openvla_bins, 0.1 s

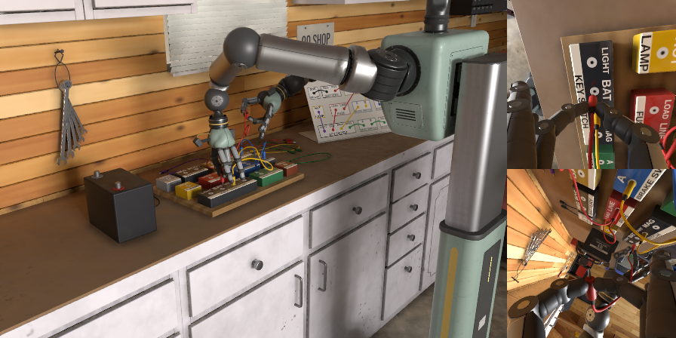R -25 -179 1780, -74 58 -34, 67 66 -34, 5, tips 0 -13 128, 23 84 143, 0 10 130, -23 78 145. L -99 10 1612, 6 95 30, -60 -20 78, 5, tips 0 13 144, 23 -85 143, 0 -9 146, -23 -78 145. Base. Camera 658, -2 -94 -33

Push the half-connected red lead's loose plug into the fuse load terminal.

128 128 128 128 128 128 0 128 128 128 128 128 128 128 128 128 128 128 128 128 130 129 129 128 128 0 128 128 128 128 128 128 128 128 128 128 128 128 128 128 128
